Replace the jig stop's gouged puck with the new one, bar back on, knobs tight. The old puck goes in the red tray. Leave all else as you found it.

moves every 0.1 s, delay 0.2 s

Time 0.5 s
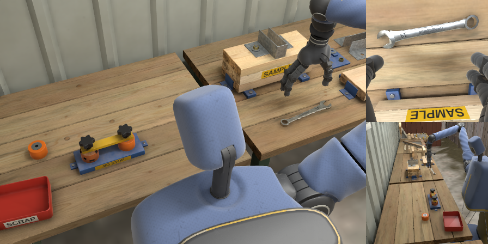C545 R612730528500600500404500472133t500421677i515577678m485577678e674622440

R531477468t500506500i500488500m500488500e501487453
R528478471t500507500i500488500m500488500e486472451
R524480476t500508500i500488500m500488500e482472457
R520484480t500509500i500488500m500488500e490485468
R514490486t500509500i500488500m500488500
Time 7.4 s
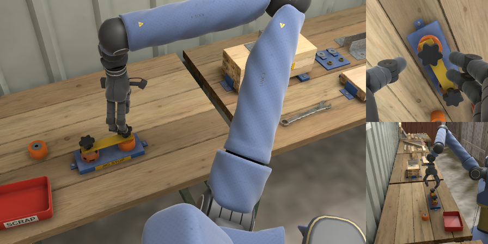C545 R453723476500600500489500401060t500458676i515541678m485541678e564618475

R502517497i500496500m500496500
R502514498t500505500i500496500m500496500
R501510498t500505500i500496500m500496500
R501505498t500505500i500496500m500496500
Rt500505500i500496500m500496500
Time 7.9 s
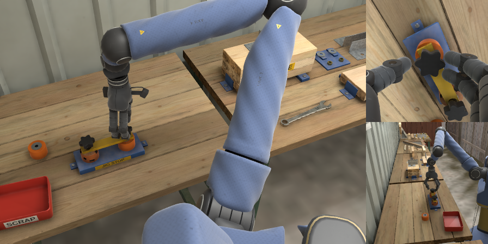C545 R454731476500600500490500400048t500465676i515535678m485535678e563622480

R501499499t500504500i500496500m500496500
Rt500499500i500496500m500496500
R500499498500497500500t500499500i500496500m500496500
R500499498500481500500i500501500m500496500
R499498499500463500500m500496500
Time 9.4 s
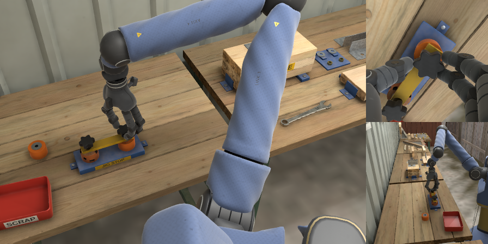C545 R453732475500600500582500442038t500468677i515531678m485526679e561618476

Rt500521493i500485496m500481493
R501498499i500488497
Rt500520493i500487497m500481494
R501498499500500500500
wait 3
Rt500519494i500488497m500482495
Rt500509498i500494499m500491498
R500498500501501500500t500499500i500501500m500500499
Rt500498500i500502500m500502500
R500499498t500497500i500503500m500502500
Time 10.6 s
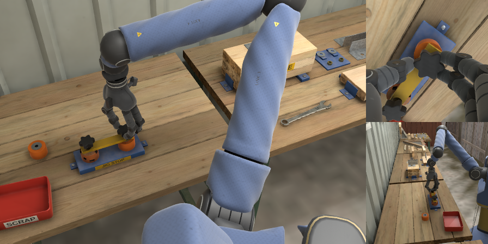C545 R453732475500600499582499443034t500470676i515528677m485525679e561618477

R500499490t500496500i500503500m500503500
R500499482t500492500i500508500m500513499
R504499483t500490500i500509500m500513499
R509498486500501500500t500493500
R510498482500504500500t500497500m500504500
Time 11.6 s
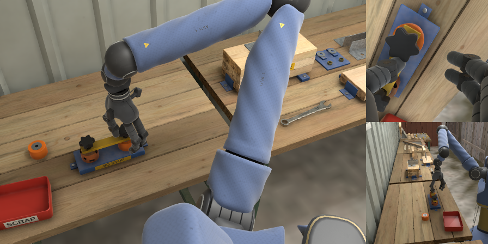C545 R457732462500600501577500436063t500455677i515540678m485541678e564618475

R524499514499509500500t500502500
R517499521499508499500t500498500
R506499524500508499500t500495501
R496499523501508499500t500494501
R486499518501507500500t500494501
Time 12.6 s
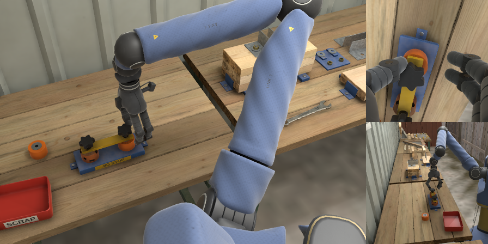C545 R461732473500600500557500418062t500456677i515540678m485541678e569621476

R491498474500506501500t500504500
R501498474500506501500t500505500
R511499478499506501500t500506499
R519499484499506500500t500507499
R526499495499507500500t500507499
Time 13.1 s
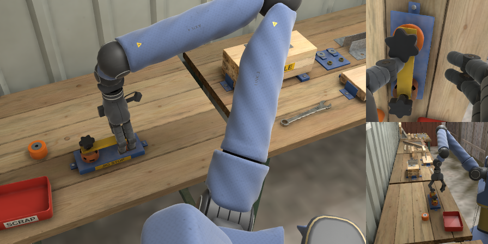C545 R452732462500600501547501412065t500453677i515540678m485541678e559618477

R529499504500508500500t500504500
R524499514499508500500
R517499520499508499500t500496501
R505499522500507499500t500495501
R495499521501507499500t500494501
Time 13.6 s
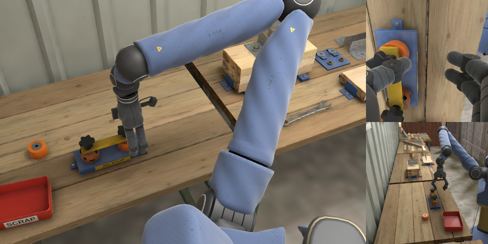C545 R463732461499600500537500407054t500464676i515540678m485541678e571622476

R484498517501507500500t500493501
R475498512500507500500t500493501
R469498503500506500500t500494500
R467499493501505500500
R472499484501506500500t500501500
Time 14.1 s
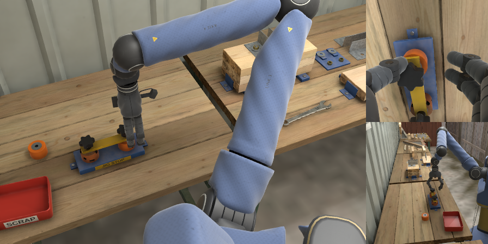C545 R460732471500600500524500403061t500456677i515540678m485541678e568623478

R480498478500506501500t500504500
R492498476500506501500t500505500
R503498476500506501500t500506500
R514498479500506501500t500506499e512503499
R522499485499507500500t500506499
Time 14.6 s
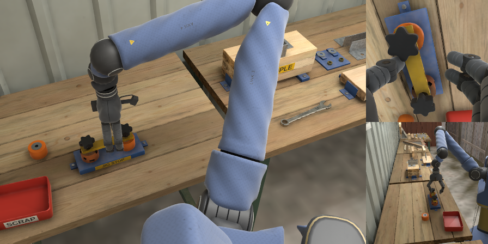C545 R447732464501600500513500401064t500453677i515540678m485541678e554619480

R529499494499508500500t500503499
R529499504499508500500
R523499513499507500500t500496501
R514499518500507499500t500494501
R503499521500507499500t500493502
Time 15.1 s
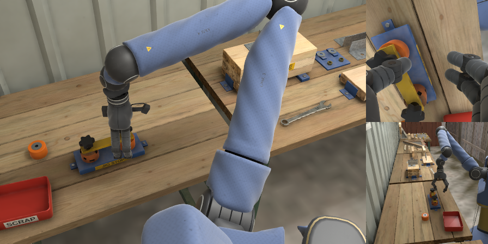C545 R456731458500600501504501400053t500464675i515540678m485541678e565622479

R493499522500507499500t500493501
R482499519500507500500t500493501
R473499514501506500500t500494501
R468499505501506500500
R468498496501506500500t500501500
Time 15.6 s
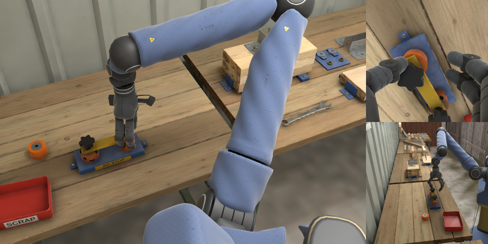C545 R458731469500600499489499401061t500457677i515540678m485541678e566624480

R474498487501506501500t500504499
R483498481500506501500t500505499
R495498477500506501500t500506499
R505498476500506501500t500506499
R516498479500506501500t500506499
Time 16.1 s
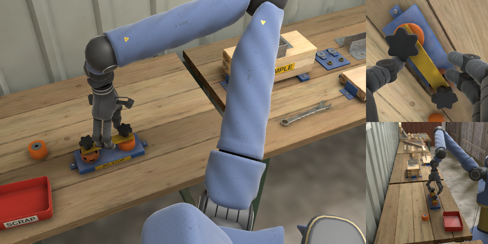C545 R444731466501600500478501402064t500453677i515540678m485541678e551620481

R525499484499509500500t500504500
R526499495499515500500t500499501
R521500505499522500500t500496501
R514500515500526500500t500494501e517510502
R506499523500526499500t500493501
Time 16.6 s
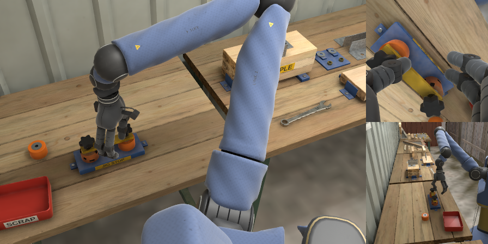C545 R451731458500600501464500407053t500464676i515540678m485541678e557622481

R496498529500526499500t500492501e499499499
R487499531500524500500t500492501e491487492
R488499522500515500500e492485490
hold
R500498500501500501500t500502500
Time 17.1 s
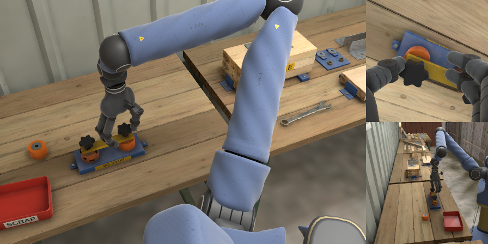C545 R452731470500600500426500433063t500454677i515540678m485541678e560622480

Rt500503500
Rt500504500
Rt500500499i500496500m500496500
R502498500i500488500m500488500
R505498502m500488500
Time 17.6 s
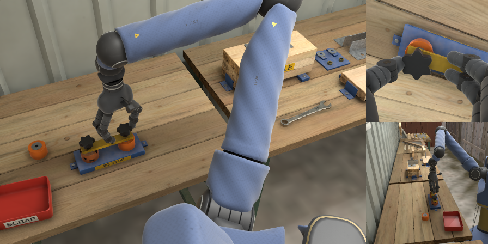C545 R451731472500600500423500436063t500454677i515540678m485541678e559619478

R506498503i500494500m500493500
R506499503t500507500i500500499m500499500
R504499502t500503500i500497500m500497500
R503499500t500510500i500496500m500496500
Rt500512500i500497501
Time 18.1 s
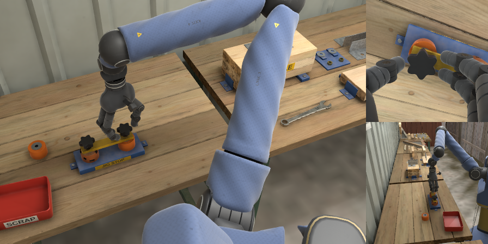C545 R452731474500600500423500436053t500454676i515530678m485530678e561620478

R501498499500497500500t500512500i500498500
R501498499500480500500t500501500
R501498498500462500500t500503498i500495498m500493498
R502498498500452500500t500509497i500490497m500489497
R502498498500450500500t500512496i500489497m500488496e501493494
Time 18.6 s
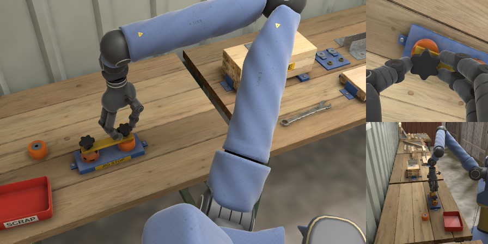C545 R453731474500600500431500428038t500466677i515527678m485527678e562620478

R503498499500450500500t500513496
R503498499500450500500t500514496i500488497m500487496
R502498499500451500500
R502497500500451501500
R502497500500450501500e502493492
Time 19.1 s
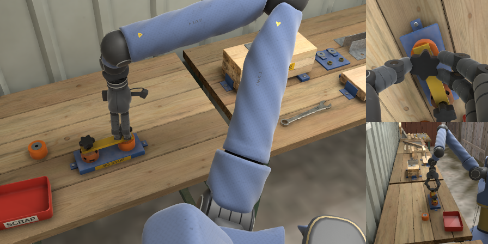C545 R454731474500600500511500401035t500467676i515525677m485525678e562616474

R502496500500450501500
R502496500501450500500
R501497500500451500500
R501498500500451500500
R501497500500451500500
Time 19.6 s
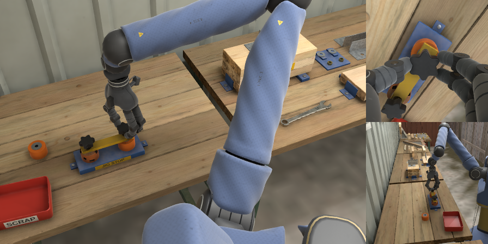C545 R454730474500600500585500447035t500467676i515525678m485525678e562612470

R501497500500462501500
R501498499500482501500e501498497
hold
hold
R500497499500500500500
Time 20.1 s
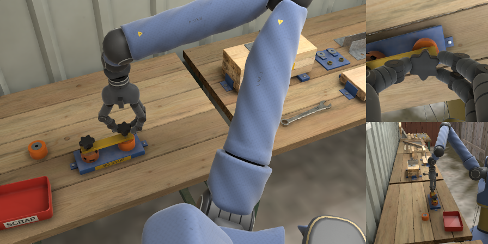C545 R454730475500600500599500512035t500467676i515525678m485525678e562609467

R500492499e502504504
R500487501e504508507
R495482512500503500500e501516517
R488480525500507500500e493522526
R481486539500512500500e481517525
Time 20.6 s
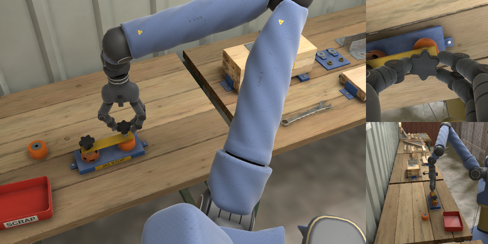C545 R454728475500600500599500513035t500467676i515525678m485525678e563610468

R477497547501516499500
R479513545501519499500
R483528537501519500500
R491540522501516500500e483517520
R497545508501512500500e489518518
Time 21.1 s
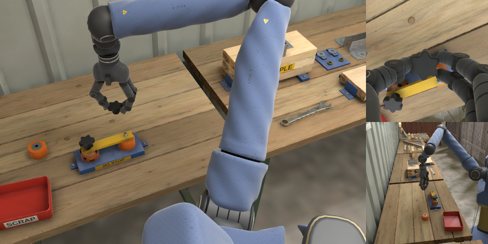C545 R445725495501600499600499491035t500467676i515525678m485525678e553617478

R500541499e495520518
R501535498501502501500e498521518
R501524499
R501516499
R501507498
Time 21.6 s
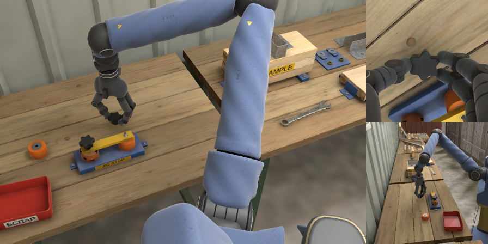C545 R442746501500600499596499474035t500467676i515525678m485525678e547626487

hold
hold
Rt500507499i500494499m500494499
Rt500501500i500499500m500499500
Rt500499500i500501500m500501500
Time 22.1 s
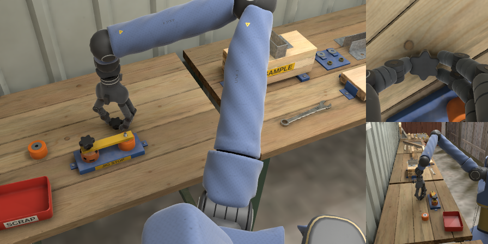C545 R442750501500600500596500473035t500467676i515525678m485525678e547628489

R501497499t500498500i500503500m500503500
R501484499t500497500i500504500m500504500
R500467499500502500500t500492500i500512500m500513500
R500449498501505500500t500488500i500515500m500515500
R499441495501508500500t500492500
R492446481500510500500t500498500
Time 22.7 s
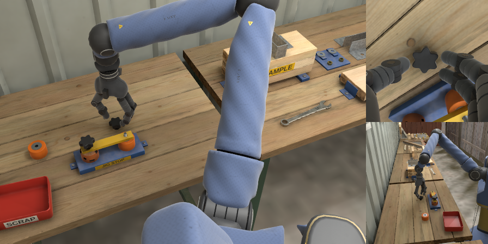C545 R442742501500600500596500472051t500460676i515533678m485534678e548625486

R484460464499512500500
R476478450500513500500
R473492444500513499500
R475499445499511499500
R477500449499510500500
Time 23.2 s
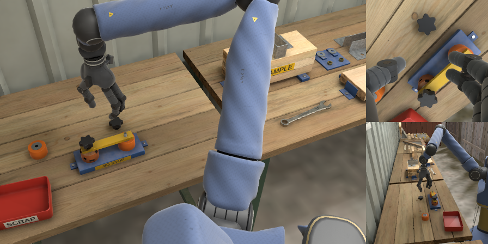C545 R435722485500600501588501453064t500455676i515542678m485542678e546615477

R481499458499507501500
R486499467499505501500
R493499481
hold
hold
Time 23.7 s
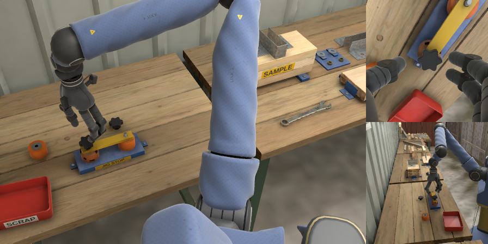C545 R425722463501600501581500441064t500455676i515542678m485543678e534611475

hold
R500503498t500505500i500495500m500495500
R500508498
R501514498500499500500i500495500m500495500
R501516499t500504500i500495500m500495500
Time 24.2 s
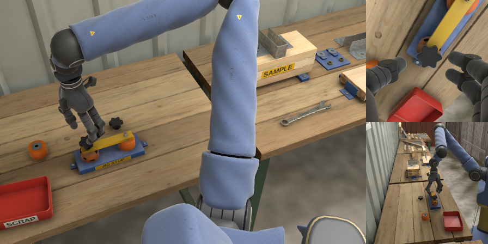C545 R424722463500600500581500441062t500456676i515542678m485542678e533611476

R501516499t500504500i500495500m500495500
R501514499t500504500i500495500m500495500
R501510498t500504500i500495500m500495500
R501505498t500504500i500495500m500495500
R501501498t500504500i500495500m500495500
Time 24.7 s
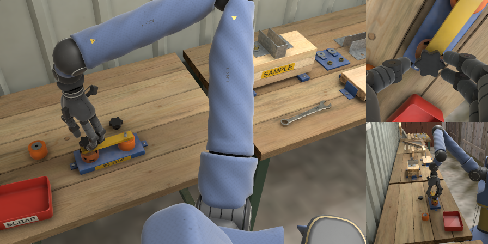C545 R425731463500600500581500442047t500464676i515533678m485533678e531615479

R501500499t500504500i500495500m500495500
Rt500504500i500495500m500495500
R500499499500497500500t500499500i500499500m500499500
R500499499500481500500t500507498i500495498m500494498
R500499498500463500500t500515495i500489496m500488496
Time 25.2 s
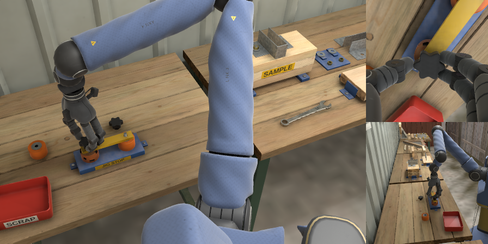C545 R425733462500600500582500442037t500468677i515528678m485528679e531616480

R500498498500453501500t500520493i500484495m500484495
R500498497500451501500t500519494
R501498497500451501500i500484495m500484495
R501498498500454500500
R501498498500471500500
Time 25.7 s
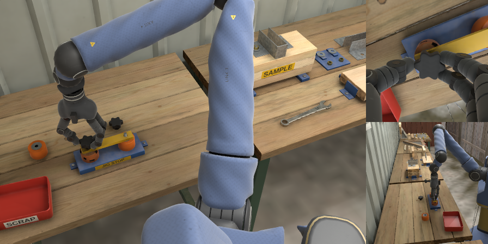C545 R424733462500600500600500508034t500470676i515527677m485527678e530613477

R501498498500489500500
hold
hold
Rt500514496i500488497m500488497
Rt500505499i500496499m500496499e501509509
Rt500499500i500501500m500501500e501513514
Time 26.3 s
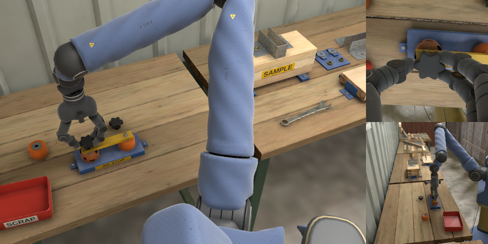C545 R425733462500600500591500542034t500470676i515527677m485527678e530610475

R502498498t500498500i500502500m500502500e502513514
R508498493t500497500i500503500m500503500e507509509
R514499489t500497500i500504500m500504500
R517498493t500490500i500512500m500511500
R516498499500502500500t500491500i500512500
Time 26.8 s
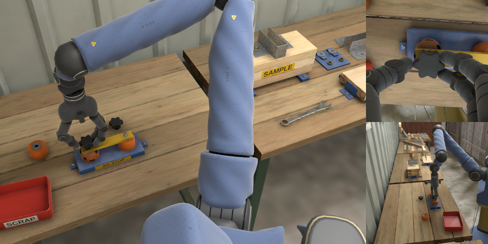C545 R425733461500600500591500541040t500466676i515529678m485529678e532614479

R520499494500513500500t500494500i500508500
R526499486500526500500i500502500m500503500
R527499488500533500500
R523498496500535499500t500503500
R516499508500535499500t500505500
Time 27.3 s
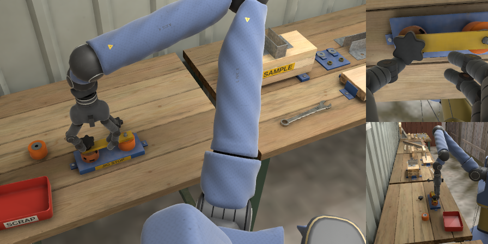C545 R435732457499600500597501524063t500455677i515541678m485540678e541617481

R508500517500534499500
R498500522500525499500
R490499522500514499500t500495501
R482498515501507499500t500494501
R477498506501506500500t500494501
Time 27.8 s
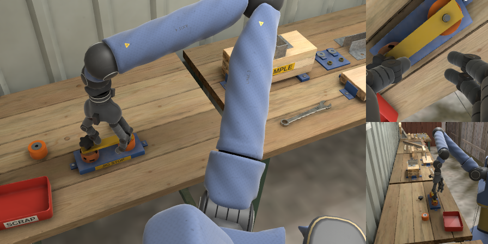C545 R442732461499600499595500469054t500463676i515541678m485540678e549622484

R475498494501506500500t500494501
R477498484500505500500
R482498474500504500500t500497500
R489498470500504501500
R499498469500505501500t500504499
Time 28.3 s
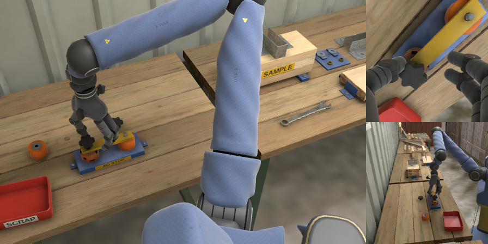C545 R431732463500600500591500458063t500454677i515541678m485540678e537619483

R508498473500505501500t500505499
R516498480499505500500t500506499
R522498489499505500500t500506499
R525499500499505500500t500507499
R525499511500506500500t500507500
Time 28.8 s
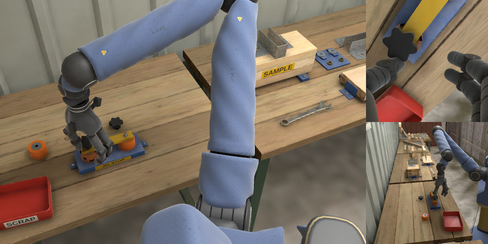C545 R431732450500600500587500450064t500454677i515541678m485540678e535617481

R519500521500506500500e523506502
R511499525500506499500t500499501e515501498
R500498524500506499500t500495501e504501500
R491499521500506499500t500494501e494502502
R482499514501506500500t500493501
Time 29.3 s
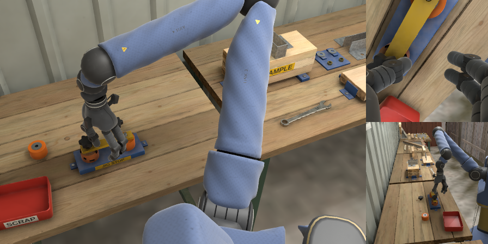C545 R441732456499600500582501443053t500464676i515541678m485540678e546620482

R476499505501506500500t500493501
R474498494501505500500t500493500e472501506
R474498483500505500500e471502506
R479498475500505500500t500499500
R487498471500504501500t500502500
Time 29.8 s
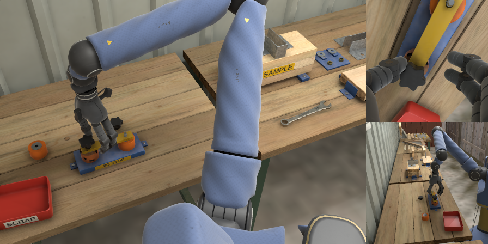C545 R432732462500600500575500434062t500456677i515541678m485540678e538619483

R499497471500504501500t500504500
R508498475500505501500t500505500
R517498483499505501500t500506500
R523499491499505500500t500507499
R527499502499506500500
